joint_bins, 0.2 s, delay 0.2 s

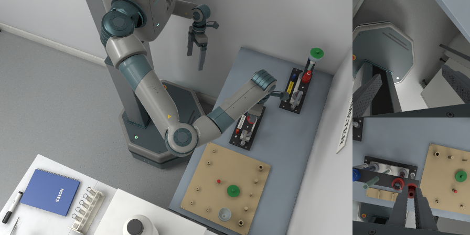R joints 70 37 -77 105 75 -95 61, 587 -186 1043, 1 0 -100, 6 -100 0, 14. L joints -34 5 -8 138 -158 98 -121, 200 116 837, 3 -39 -92, 71 -64 29, 128. Torso joints 884. Base. Camera 635 -850 2309, -24 38 -89, 91 41 -6

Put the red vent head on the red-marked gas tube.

125 127 127 126 124 131 128 0 128 128 128 128 128 128 128 255 128 128 128 128
